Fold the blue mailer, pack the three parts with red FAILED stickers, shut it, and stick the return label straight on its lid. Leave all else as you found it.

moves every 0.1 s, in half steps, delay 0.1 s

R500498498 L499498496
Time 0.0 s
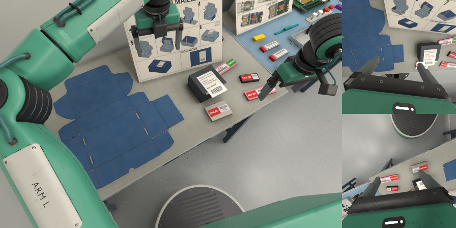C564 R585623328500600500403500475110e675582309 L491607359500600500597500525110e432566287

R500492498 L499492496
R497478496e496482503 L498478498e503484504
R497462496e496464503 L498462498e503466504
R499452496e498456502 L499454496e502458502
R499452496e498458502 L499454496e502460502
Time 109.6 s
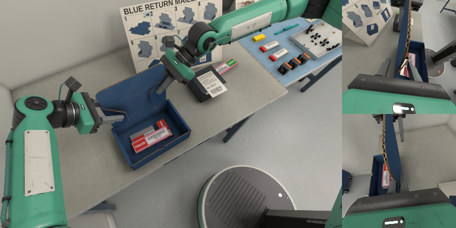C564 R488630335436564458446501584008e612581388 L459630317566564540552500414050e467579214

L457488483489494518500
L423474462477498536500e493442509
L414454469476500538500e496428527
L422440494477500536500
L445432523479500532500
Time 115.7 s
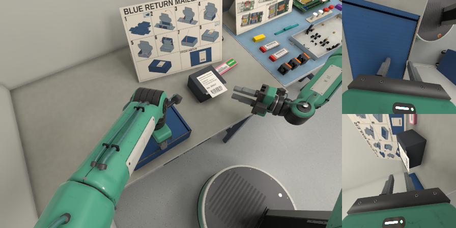C564 R559643344414518548510598482030e674614378 L490653301507599488553486416050e468558226

R502498498 L447438586509500507500e514474546
L446434582511500506500e513478541
L451418559511500506500e507474519
L459404533511500506500e504460499
L476428514509500505500
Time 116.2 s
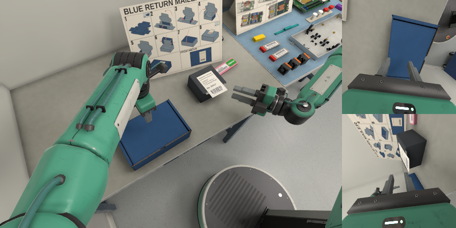C564 R559643344414518548510598482030e674614378 L475631321501600498553498415050e470549232

L492472503
hold
hold
hold
hold
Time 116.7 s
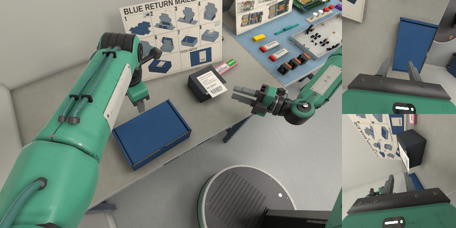C564 R559643344414518548510598482030e674614378 L474628322500600500553500415050e470548232

L501498496
L499498496
hold
L500500498
hold
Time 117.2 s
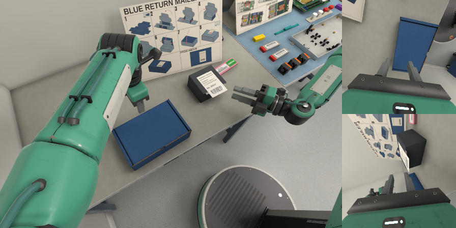C564 R559643343414518548510598482030e674614378 L473628322500600500553500415050e470548232

hold
R495530509505500503496
R487558518509500505500
R479552524509500505500
R471532523
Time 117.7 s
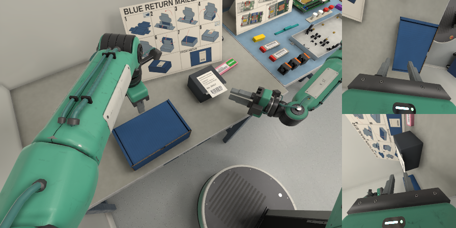C564 R556652347414513549507599487026e673617376 L473628322500600500553500415050e470548232

R465516522502500500500e470504505
R466506518e469502507
R479500509e480502503
R494498503e492500501
hold
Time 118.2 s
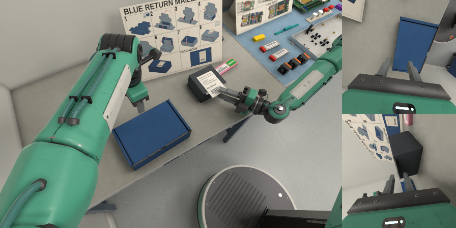C564 R549655351414512549507599488026e668618377 L473628322500600500553500415050e470548232

hold
R502500498500500500496
hold
R500498498500500500496
hold
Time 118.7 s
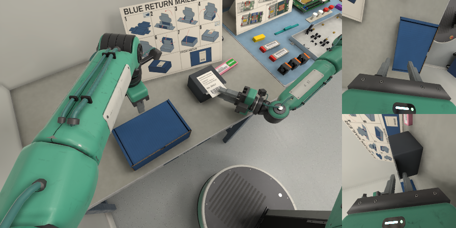C564 R550655351414513549507599488018e668618377 L473628322500600500553500415050e470548232

R502498498500500502496
hold
R502498498500500500496
hold
R500498500502500500497
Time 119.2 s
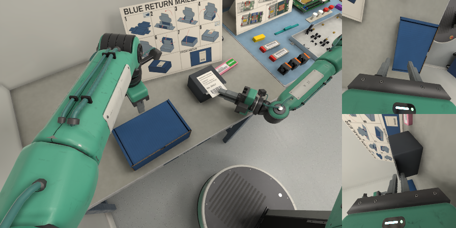C564 R550655351414512549507599487010e668618377 L473628322500600500553500415050e470548232

hold
R502498498500500500497
R502498498
hold
hold
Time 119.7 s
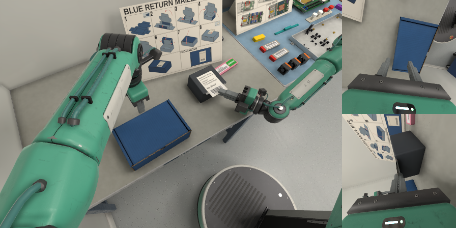C564 R549654351414511549506599489000e668618377 L473628322500600500553500415050e470548232

hold
hold
R502504498
R505494493
R506478489
R511452482
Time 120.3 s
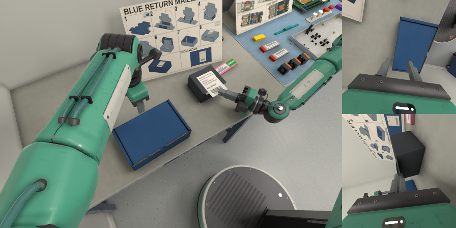C564 R550653351414511549507599488000e668618377 L473628322500600500553500415050e470548232

R509436478
R491440469e477498506
R467454459e449516498
R434476442e416544483
R410492429500498500500e390558469
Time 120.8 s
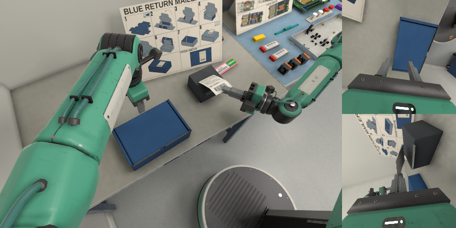C564 R546639343414512549507599488000e659621376 L473628322500600500553500415050e470548232

R399500423e378556459
R396500420500498500500e376548449
R396500420e379540442
R396500421500498500500e385530438
R396500421500498500500e390522435
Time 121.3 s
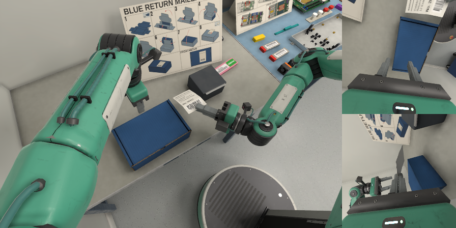C564 R517640321413512548507599488000e625634362 L473628322500600500553500415050e470548232

R398500421e396514432
R399502423500496500500e399508427
R405500428e412500431
R442500457
R484500486
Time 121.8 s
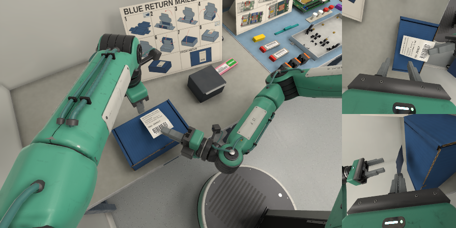C564 R489640301412512546507599488000e601636343 L473628321500600500553500415050e470548232

hold
hold
hold
hold
hold
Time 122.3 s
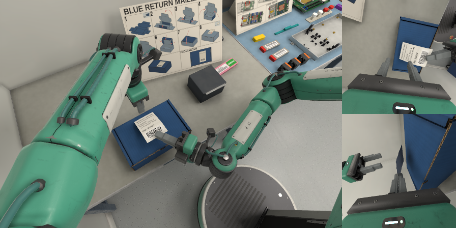C564 R489640300412512546508599488000e601636343 L473628321500600500553500415050e470548231

R502500502
hold
hold
hold
R502512500 L509516494500500500493
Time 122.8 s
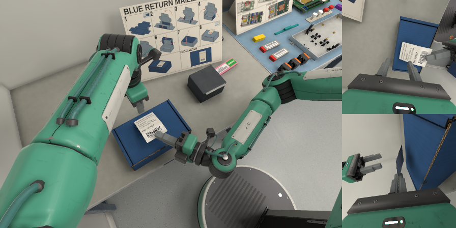C564 R489641301412512546507599488000e601636343 L473628321500600500553500415050e470548231

R500528498 L518536487
R500534498 L520546485500500502493
R502534498 L516544487
R504530497 L515544490500500500493
R506524497 L513546492e501520508
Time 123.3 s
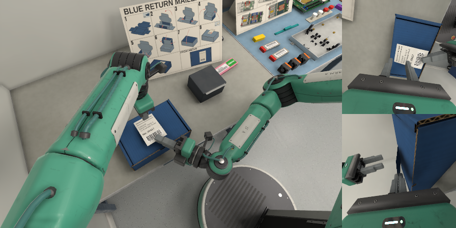C564 R488649300412512546507599488000e603638341 L477640318500600500553500415030e469554230

R504516497e498500500 L509546494500500500493
R504508499 L506544497
R502504502 L504544497
L502542498
L502530500
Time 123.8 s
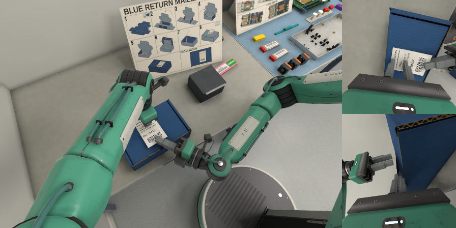C564 R489651300412512546507599488000e602638341 L478653317500600500553500415023e469559233

L502520502
hold
L502508500
hold
hold
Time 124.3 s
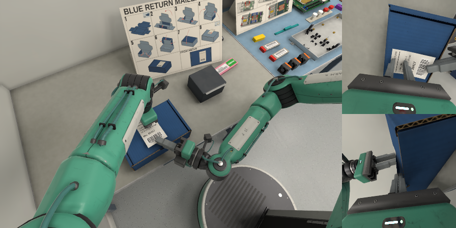C564 R489651300412512546507599488000e602638341 L478654317500600500553500415023e470561233

R502494500500500500516
R502488500
R502488500 L502506500
hold
hold
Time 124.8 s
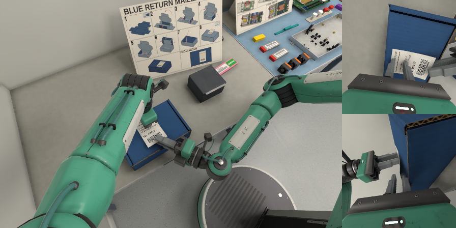C564 R488650300412512546507599488016e602638341 L478654317500600500553500415023e470561233

hold
hold
hold
R521498491
R539494480
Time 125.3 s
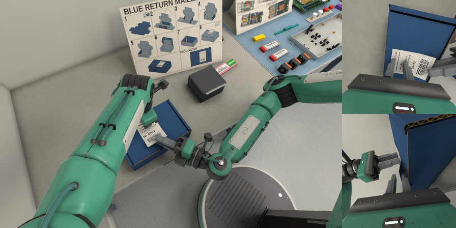C564 R490649299412512546507599488016e603638341 L478654317500600500553501415023e470561233

R552490473
R559482478498500498500e523508506 L504504499
R576468504489500494500e541502530 L504492497
R591460536480500489500e563498553 L507480493
R594460558473500484500e576490567 L520480474
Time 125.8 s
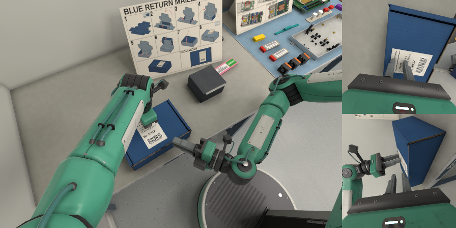C564 R508643299413521544513597480016e614641347 L478653317500600500553500415023e469559232

R592462570469500481500e578480570 L531492456
R585466577466502479500e583470574 L524510462
R577472577469502481500e580464568 L511524482
R546484549482500489500 L505520495
R517494518493500497500 L504504499
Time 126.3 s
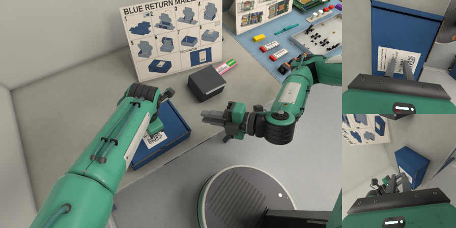C564 R529636317418545535528585456016e634634364 L483655310499600500553501415023e468559227

L505492495
L510480488
L520480472
L528494457
L521514466
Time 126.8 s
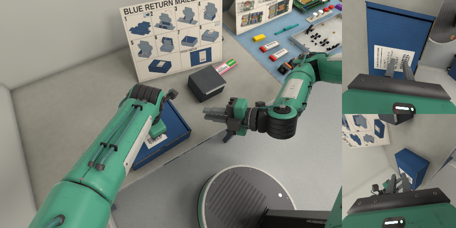C564 R529636317418546535528585455016e634634365 L486652304500600500553500415023e467558222

L510524486
L504518497e501506508
L502502500
L502482500
L502460500
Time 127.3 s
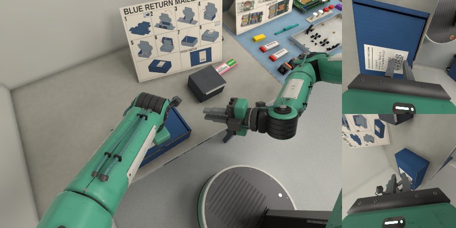C564 R529636317418546535528585455016e634634365 L487654302500600500553500415023e467558221

L502464500
hold
hold
hold
hold
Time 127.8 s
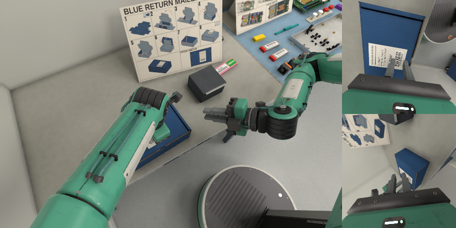C564 R529636317418546535528585455016e634634365 L487649303500600500553500415023e467556220

L502498498
R506494501500500500540 L494480491500500500540
R513488508500500500540 L481446481502500498540
R520484511500500500540 L458434466503500493540e494474438
R522484511500500500532 L429446449507500491536e495484420
R520484511 L411460437506500489500e498496409
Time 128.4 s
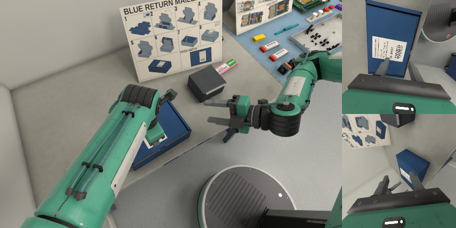C564 R532633319418546535528585455077e638631367 L480639297503600502553500415074e466551207

R520484509 L407464436506500489500e502504413
R515488508 L407464438508500489500e506506422
R509494505 L409464438506500489500e508504434
L432472452505500493500
L470486478
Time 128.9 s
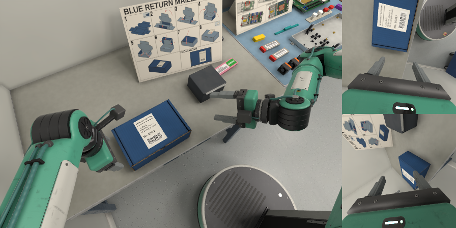C564 R535631321419546535528585455081e640630369 L454629280514599509553500415080e467552186

hold
hold
hold
hold
hold
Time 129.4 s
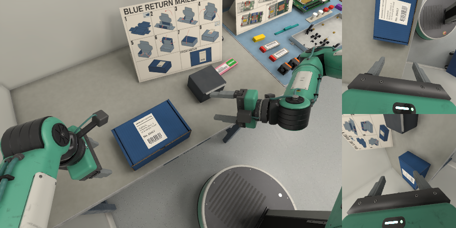C564 R535631321419546535528585455081e640630369 L452629278514599509553500415080e467552186

R502498498 L502498502
L503498504
hold
hold
hold
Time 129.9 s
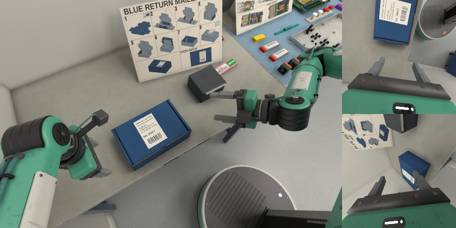C564 R535631321419546535528585455081e639631369 L452629279514599509553500415080e467552186

hold
hold
hold
hold
hold
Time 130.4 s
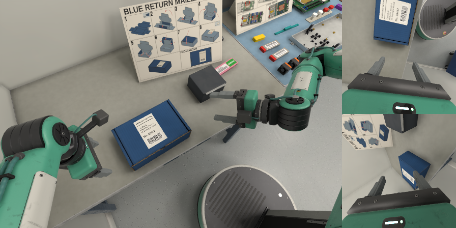C564 R535631321419546535528585455081e639631369 L452629279514599509553500415080e467552186

hold
